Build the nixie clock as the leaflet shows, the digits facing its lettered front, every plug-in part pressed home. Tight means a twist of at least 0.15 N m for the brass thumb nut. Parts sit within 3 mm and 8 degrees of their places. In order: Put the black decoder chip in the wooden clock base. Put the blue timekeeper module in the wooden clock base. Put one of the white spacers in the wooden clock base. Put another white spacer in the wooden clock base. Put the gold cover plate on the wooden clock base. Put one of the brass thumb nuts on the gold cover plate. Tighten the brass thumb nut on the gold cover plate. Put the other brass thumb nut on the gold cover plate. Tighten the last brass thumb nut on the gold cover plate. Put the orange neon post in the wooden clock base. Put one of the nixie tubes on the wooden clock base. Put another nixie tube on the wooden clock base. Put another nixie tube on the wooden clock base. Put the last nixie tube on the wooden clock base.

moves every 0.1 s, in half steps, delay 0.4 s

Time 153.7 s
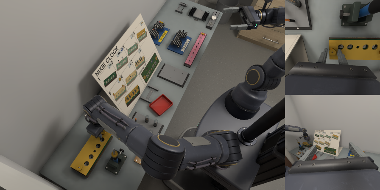C559 R605663452400507494494505600110e666607397 L469727336500600500449500414034e521638287

L502496499500400500500
L502498499500396500500
L502500499500398500500
L502498499500404500500
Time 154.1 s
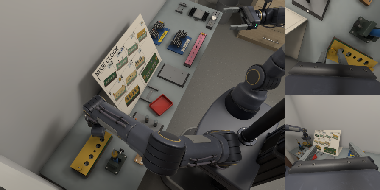C559 R606663452400507494494505600110e666607397 L469727336500600500510500401034e522635289

L502498499500438500500
L502498499
L502498499500496500500
L502498499
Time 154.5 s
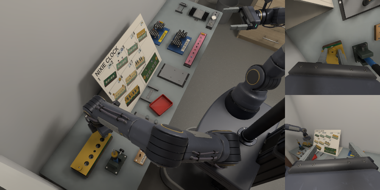C559 R606663452400507494494505600110e666607397 L469727336500600500578500438034e524632293

hold
L502498499500502500467
hold
hold
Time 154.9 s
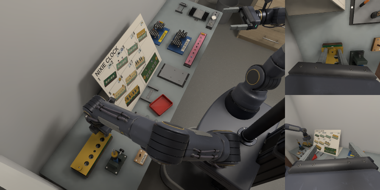C559 R606663452400507494494505600110e666607397 L469727336500600500581500442034e524632294

hold
hold
hold
L502500499500504500500
L502500499500524500500
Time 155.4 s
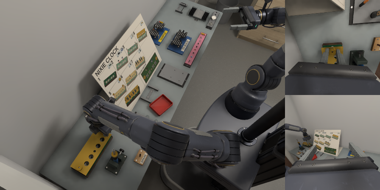C559 R606663452400507494494505600110e666607397 L469727336500600500581500441021e524632294

L502502499500548500500
L502504499500560500500
L502504499500560500500e494512485
L502504499500538500500
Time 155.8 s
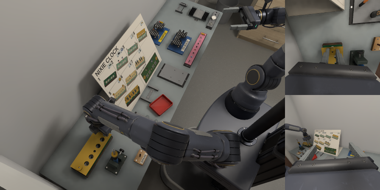C559 R606663452400507494494505600110e666607397 L469727336500600500577500436021e524632293

hold
L502504499500506500500
hold
hold
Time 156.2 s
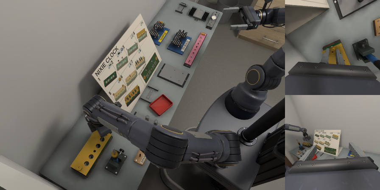C559 R606663452400507494494505600110e666607397 L469727336500600500549500413021e523634291

L502504499500502500512
hold
hold
hold
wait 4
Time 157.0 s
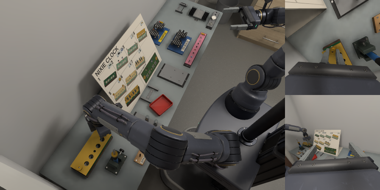C559 R606663452400507494494505600110e666607397 L469727336500600500548500412021e523634291

hold
hold
L502484499
L503468501
L509458504501494502500
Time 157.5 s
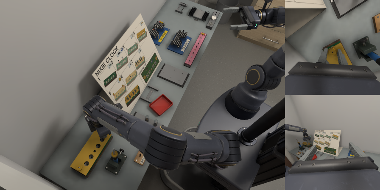C559 R606663452400507494494505600110e666607397 L469728336500600500547500412033e523634291

L517460506500484500500
L531474514500472500500
L545488522500458500500
L561494529500442500500
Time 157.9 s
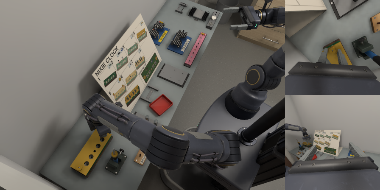C559 R606663452400507494494505600110e666607397 L470722337500600500550500413033e525632291

L577496537500428500500
L587498542500418500500
L590498545500412500500
L581498541499422498500
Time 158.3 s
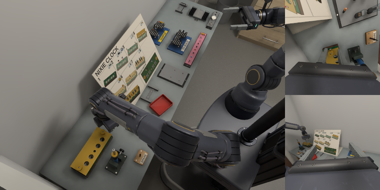C559 R605663452400507494494505600110e666607397 L479719341500600500573500431033e530626293

L569500532499434498500
L553508525500448500500
L537518516500464500500
L521526509502480499500
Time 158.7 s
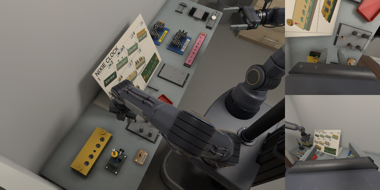C559 R606663452400507494494505600110e666607397 L498719351500600500599500488033e537620297

L509528504502488499500
L504518500
hold
hold
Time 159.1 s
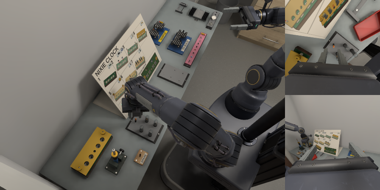C559 R606663452400507494494505600110e666607397 L505723354500600500599500512033e539619300

hold
L500498500500500500491
hold
hold
hold
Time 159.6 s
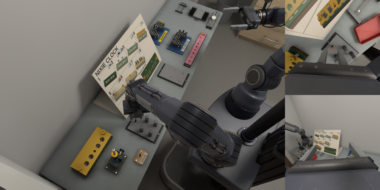C559 R606663452400507494494505600110e666607397 L505725354500600500599500514033e538619301

hold
hold
L502506499
L502516499
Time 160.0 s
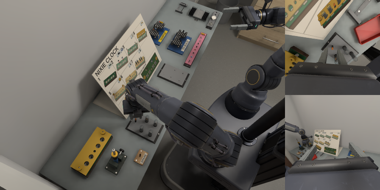C559 R606663452400507494494505600110e666607397 L505725355500600500599500514024e537619301

L502526499
L502530499
L501526497e481514504
L501520497
L502512499
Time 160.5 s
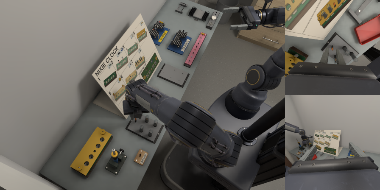C559 R606663452400507494494505600110e666607397 L505727355500600500599500514024e536620302

hold
L502500499
hold
hold
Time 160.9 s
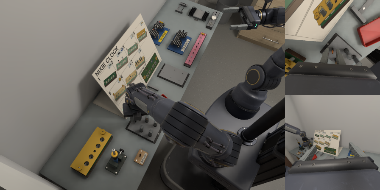C559 R606663452400507494494505600110e666607397 L505733355500600500599500514024e533622303

hold
L502498499500500500476
hold
hold
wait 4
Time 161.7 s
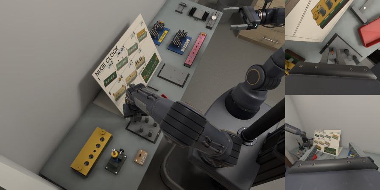C559 R606663452400507494494505600110e666607397 L505733355500600500599500514014e533622303

hold
L502486499
L499474498
L495460496
L489454485
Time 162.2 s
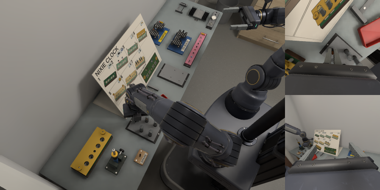C559 R606663452400507494494505600110e666607397 L505733355500600500599500514007e533622303

L470452469
L449454451
L429462433
L417474421
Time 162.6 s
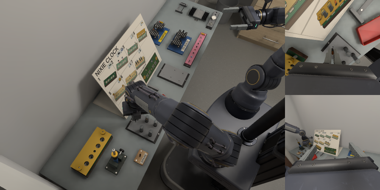C559 R606663452400507494494505600110e666607397 L504726353500600500599500514007e537620300

L409484414
L410490416
L411496418
L414504418
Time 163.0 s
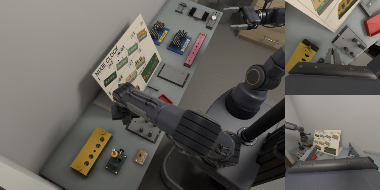C559 R606663452400507494494505600110e666607397 L490718341501600500599499514007e539619294

L429514433
L447522448
L471526470
L488526486
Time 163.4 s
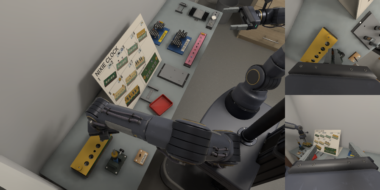C559 R606663452400507494494505600110e666607397 L471717323501600500599499514007e533624291

L498514497
L502504499
hold
hold
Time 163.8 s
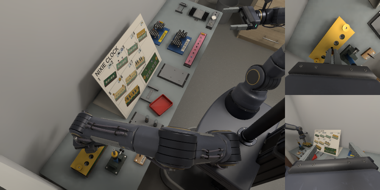C559 R605663452400507494494505600110e666607397 L463722316501600500599499514007e528629290

L502502499
L502504499499502498500
L502506499
L503506501
hold
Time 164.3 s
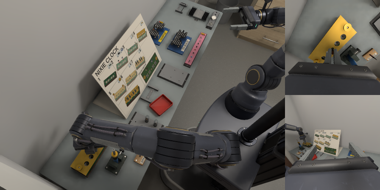C559 R606663452400507494494505600110e666607397 L463723316500600500599500514007e528630290

L502502499
hold
L502498499
hold
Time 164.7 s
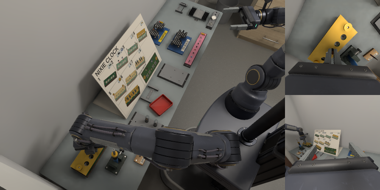C559 R605663452400507494494505600110e666607397 L463725316501600499599499513007e527630290

L503502501
L503506501
L503508501
L503508498
L502506499
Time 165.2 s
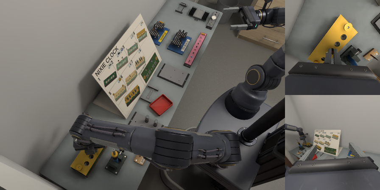C559 R606663452400507494494505600110e666607397 L463725316501600499599499513007e526630290

L502502499
hold
hold
L502500499
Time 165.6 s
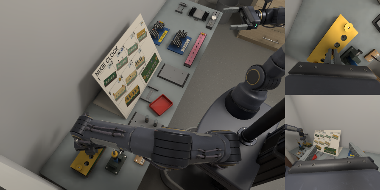C559 R605663452400507494494505600110e666607397 L463727316501600499599499513007e526631290

L502504499
L502508499
L502510499
L502514499
L502518499
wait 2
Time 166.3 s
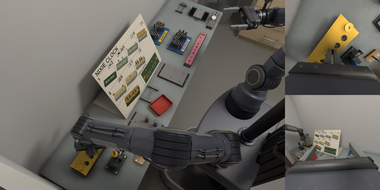C559 R606663452400507494494505600110e666607397 L463727316501600499599499513007e526631290

hold
L502510499
L502506499
L502500499
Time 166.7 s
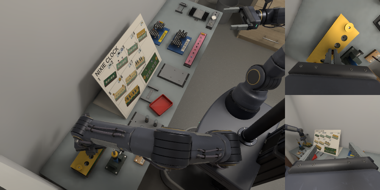C559 R606663452400507494494505600110e666607397 L463728316501600499599500513007e526631290

L502496499
L502494499
hold
hold
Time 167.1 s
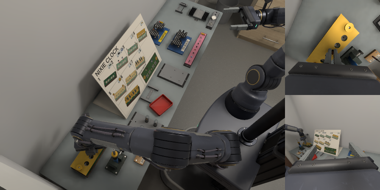C559 R606663452400507494494505600110e666607397 L463728316501600499599499513007e526631290

L502494499500500500513
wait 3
L503498501
hold
hold
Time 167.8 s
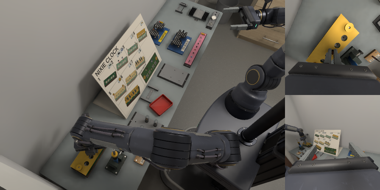C559 R606663452400507494494505600110e666607397 L463727316501600500599499513018e526631290

hold
L503482498500500500508e505496493
L504466500e512490493
L505458501
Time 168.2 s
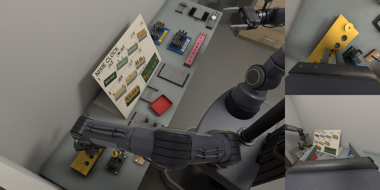C559 R605663452400507494494505600110e666607397 L463727316501600499599499513020e526631291

L513460506
L533466518500504500500
L559474530500510500500
L585480543501520502500
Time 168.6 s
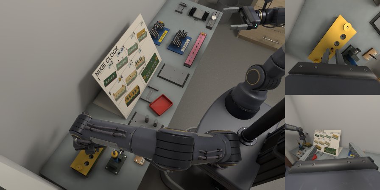C559 R606663452400507494494505600110e666607397 L463722316501600499599499513020e528629290

L602486552501528502500
L609492557500532500500
L610496559500532500500
L611498556500532500500
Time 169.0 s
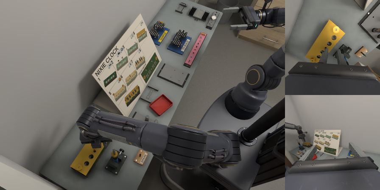C559 R605663452400507494494505600110e666607397 L477716323500600500600500502028e536622290

L609498557502532499500
L609502557502532499500
L608504555502530499500
L599510551502526499500
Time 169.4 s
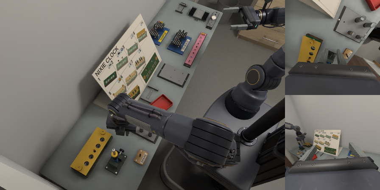C559 R606663452400507494494505600110e666607397 L497715334500600499598500482028e547615290

L583514544500520500500
L557520531500512500500
L535520517
L516512507501502497500
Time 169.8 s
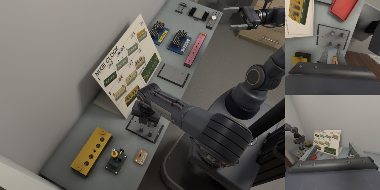C559 R606663452400507494494505600110e666607397 L520716346499600500592501461028e553613291

L505504501
L500500500
hold
hold
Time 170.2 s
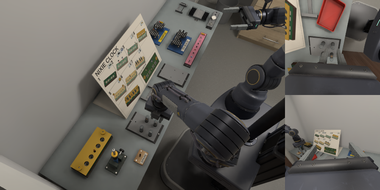C559 R606663452400507494494505600110e666607397 L529720351500600500589500455028e551613293

hold
hold
L499500498
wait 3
L502516499
L502534499
L502544499
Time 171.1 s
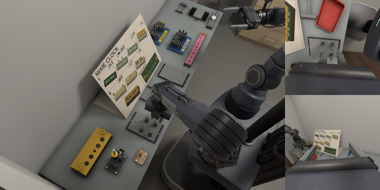C559 R606663452400507494494505600110e666607397 L528720351500600500589500455028e550613293

L501544497
L502538499e468516509
L500526500
L500512500
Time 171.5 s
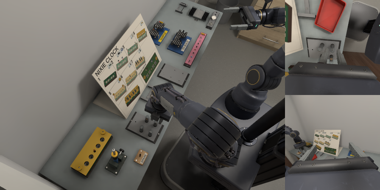C559 R606663452400507494494505600110e666607397 L528726351500600500589500455028e546615295

L502502499
hold
hold
L501500497500500500472
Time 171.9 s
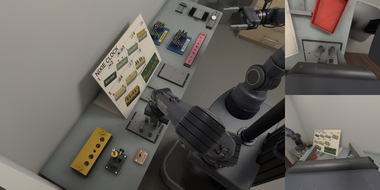C559 R606663452400507494494505600110e666607397 L528732351500600500589500455028e541618297

hold
hold
hold
hold
L500498500
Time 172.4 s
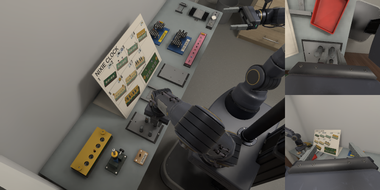C559 R606663452400507494494505600110e666607397 L528732350500600500589500455018e541618297

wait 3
L502488499
L501474497
L499458498
L496446498
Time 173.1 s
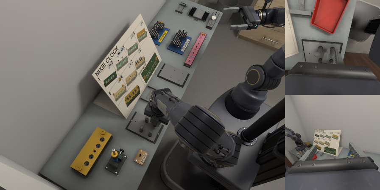C559 R606663452400507494494505600110e666607397 L528732351500600500589500455017e541618297

L484438493
L470440487
L450452481
L434472474
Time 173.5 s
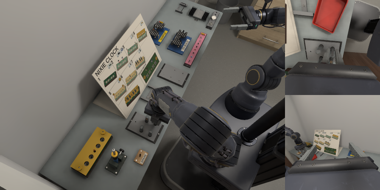C559 R606663452400507494494505600110e666607397 L528726350500600500589500455017e547615294

L413488465
L395496459
L389500456
L389500456
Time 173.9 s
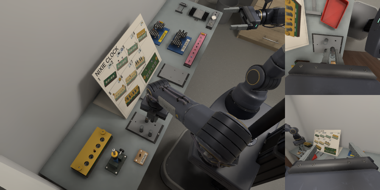C559 R606663452400507494494505600110e666607397 L520715348500600500589500455017e552613291

L386500455499502503500
L390500457
L402502462
L423504471
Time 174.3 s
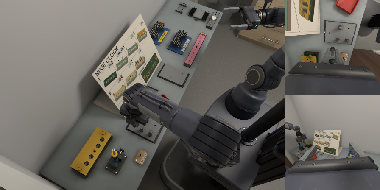C559 R606663452400507494494505600110e666607397 L498714339501600500589499455017e544617290

L449516479
L466530485
L484536493
L496532498
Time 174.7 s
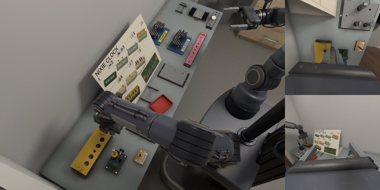C559 R605663452400507494494505600110e666607397 L474715330500600500589500454017e534624291

L502518499
hold
hold
hold
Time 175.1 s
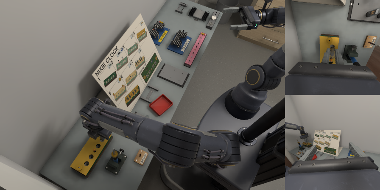C559 R605663452400507494494505600110e666607397 L469721328500600500589500454017e529628291

hold
L503498501
hold
L503498501
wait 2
L502502499
L503506498
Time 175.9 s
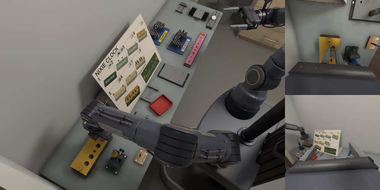C559 R606663452400507494494505600110e666607397 L469722329500600500589500454017e528628291

L503510498
L503512498
hold
hold
hold
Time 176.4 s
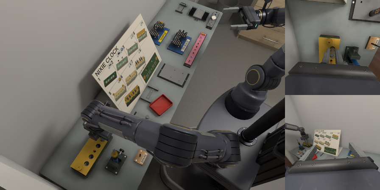C559 R606663452400507494494505600110e666607397 L469724329500600500589500454017e528629292

L502500499e496506493
L502504499e494506494
L502506499502500499500
L503504501
L503502501
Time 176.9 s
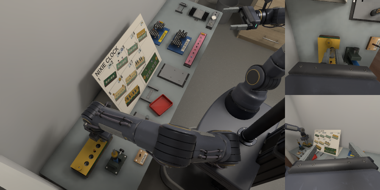C559 R606663452400507494494505600110e666607397 L470725329500600499589500454017e528629291

L502500499
hold
hold
L502502499
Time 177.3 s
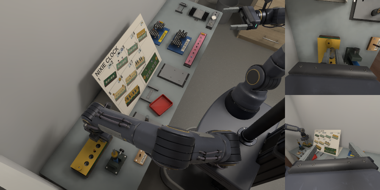C559 R605663452400507494494505600110e666607397 L470726329500600500589500454017e527630291

L502506499
L502508499
L502510499
L502514499
L502516499
